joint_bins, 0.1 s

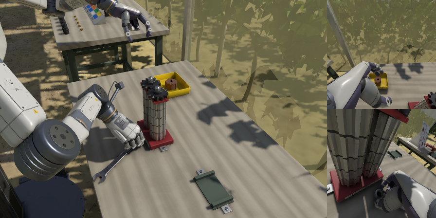R joints 32 44 -78 110 4 -89 134, 455 -223 15, 21 14 -97, 54 -84 0, 16, tips 16 24 124, 16 67 125, 6 44 74, -10 40 66, -21 39 59. L joints 53 35 -57 115 32 -74 93, 575 40 292, 15 -55 -82, -96 -26 0, 69, tips 15 -5 124, 24 -89 126, 6 -89 125, -10 -40 66, -21 -39 59. Torso joints 763. Base. Camera 274 -877 677, 32 73 -61, 92 -40 1

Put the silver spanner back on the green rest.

128 128 128 128 128 128 128 26 128 128 128 128 127 128 128 128 128 128 128 128 128 128 128 128 128 128 128 128 128 128 182 128 128 128 128 128 128 128 128 128 128 128 128 128 128 128 128 128 128 128
